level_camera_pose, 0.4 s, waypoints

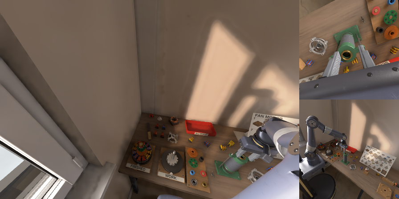R 484 531 240, 0 100 0, -95 0 32, 43. Base. Camera 764, 0 59 81, 100 0 0
R621633310500600500405500532043 B500500500

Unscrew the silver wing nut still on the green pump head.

R631633311500600501466499594043
